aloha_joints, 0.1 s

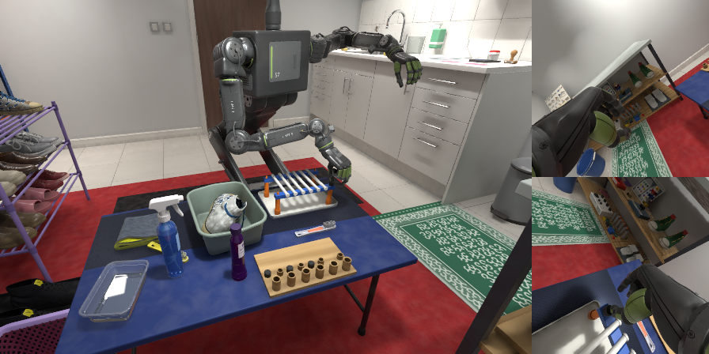R joints 16 10 -50 102 -2 -74 37, 419 4 125, 0 0 -100, 96 28 0, 16, tips 14 24 124, 15 68 125, 6 43 74, -10 40 66, -21 39 59. L joints 73 112 -74 121 119 -29 -28, 393 411 446, 36 -14 -92, -85 35 -39, 30, tips 15 -24 124, 21 -69 126, 4 -70 125, -13 -71 121, -27 -72 110. Torso joints 254. Base. Camera 981 -777 631, -70 54 -47, 61 79 0
[1.266, 1.963, -1.297, 2.108, 2.072, -0.500, -0.481, 0.32, 0.015, -0.024, 0.124, 0.021, -0.069, 0.126, 0.004, -0.070, 0.125, -0.013, -0.071, 0.121, -0.027, -0.072, 0.110, 0.287, 0.183, -0.870, 1.785, -0.037, -1.300, 0.644, 0.17, 0.014, 0.024, 0.124, 0.015, 0.068, 0.125, 0.006, 0.043, 0.074, -0.010, 0.040, 0.066, -0.021, 0.039, 0.059, 0.254, 0.000, 0.000, 0.000]

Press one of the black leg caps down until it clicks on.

[1.265, 1.961, -1.294, 2.107, 2.071, -0.503, -0.478, 0.32, 0.015, -0.024, 0.124, 0.021, -0.070, 0.126, 0.004, -0.070, 0.126, -0.013, -0.071, 0.121, -0.027, -0.072, 0.110, 0.275, 0.189, -0.876, 1.775, -0.055, -1.281, 0.652, 0.16, 0.016, 0.025, 0.125, 0.015, 0.069, 0.125, 0.006, 0.043, 0.074, -0.010, 0.041, 0.066, -0.021, 0.040, 0.059, 0.253, 0.000, 0.000, 0.000]
